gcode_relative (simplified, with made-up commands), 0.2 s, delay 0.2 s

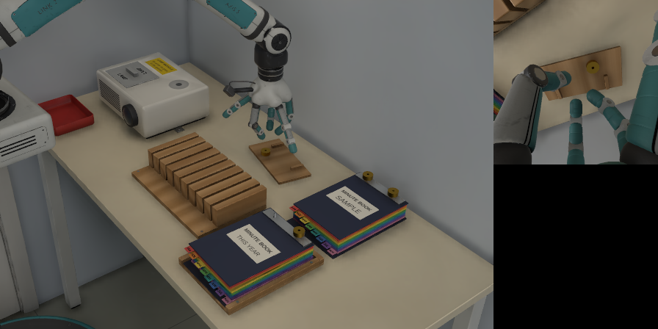R 685 -168 852, 0 0 -100, 100 8 0, 30, tips 0 -23 147, 112 -37 130, 14 19 146, -13 19 147, -113 -37 129. Base. Camera -312 -1234 1756, 54 62 -57, 76 -65 1

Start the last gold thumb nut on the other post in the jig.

G91 G1 X5.0 Y6.8 Z-17.7 A0.0 B0.0 C0.0 S30.4
